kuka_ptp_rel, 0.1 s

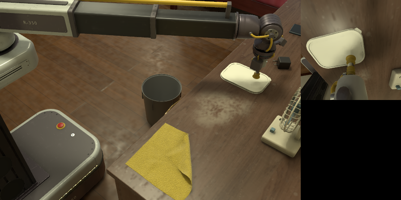R joints 58 90 231 219 0 -90 -58, 542 -790 833, 0 0 -100, 0 -100 0, 40. Torso joints 525. Camera -307 -1056 1560, 53 47 -71, 64 -76 -2

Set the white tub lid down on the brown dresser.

PTP_REL {A1 0.00, A2 1.16, A3 0.4, A4 0.5, A5 0.00, A6 -1.16, A7 0.00}
